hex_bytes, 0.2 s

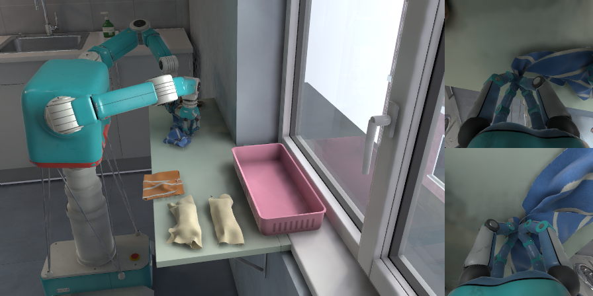R -151 757 1578, -8 100 2, -94 -8 32, 1, tips 0 -10 119, 7 0 118, 0 5 117, -6 0 118. L -238 710 1713, -1 100 -1, 94 1 -34, 0, tips 0 3 121, 9 0 122, 0 -5 123, -6 0 124. Base. Camera 768, 0 47 88, 100 1 0

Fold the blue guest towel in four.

7FD8027FC808804802FFF80080F7F57EC8007F88007F27FB80E8007FA800800800800800800FFF800800800800800800800800800800800800800800800
